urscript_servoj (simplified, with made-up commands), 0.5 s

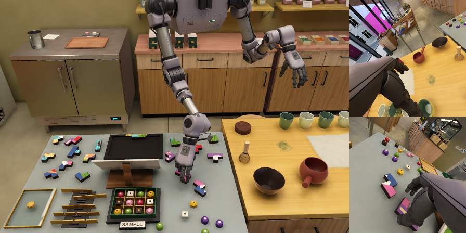R joints 20 -6 54 -38 -51 60, 574 -277 42, 0 0 -100, 76 -65 0, 60, tips 15 9 125, 24 84 125, 5 84 126, -11 40 66, -27 38 59. L joints -1 22 137 17 -97 16, 419 321 311, 0 0 -100, -100 0 0, 96, tips 15 12 123, 26 -105 124, 5 -106 125, -16 -106 122, -40 -102 103. Torso joints 607. Base. Camera 1367 -635 953, -77 29 -57, 36 93 -1
right: servoj([0.3486, -0.0996, 0.9437, -0.6698, -0.8908, 1.0461])
right: rq_move(95)
right: set_thumb([0.015, 0.009, 0.125])
right: set_index([0.024, 0.084, 0.125])
right: set_middle([0.005, 0.084, 0.126])
right: set_ring([-0.011, 0.040, 0.066])
right: set_little([-0.027, 0.038, 0.059])
left: servoj([-0.0138, 0.3767, 2.3888, 0.2920, -1.6924, 0.2739])
left: rq_move(0)
left: set_thumb([0.015, 0.012, 0.123])
left: set_index([0.026, -0.105, 0.124])
left: set_middle([0.005, -0.106, 0.125])
left: set_ring([-0.016, -0.106, 0.122])
left: set_little([-0.040, -0.102, 0.103])
set_torso([0.607])
set_base([0.000, 0.000, 0.0000])

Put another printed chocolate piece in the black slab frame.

right: servoj([0.2465, 0.0079, 1.2184, -0.0649, -0.8232, 0.1150])
right: rq_move(43)
right: set_thumb([0.015, -0.001, 0.125])
right: set_index([0.025, 0.094, 0.125])
right: set_middle([0.005, 0.095, 0.126])
right: set_ring([-0.011, 0.040, 0.065])
set_base([0.000, 0.000, -0.0001])
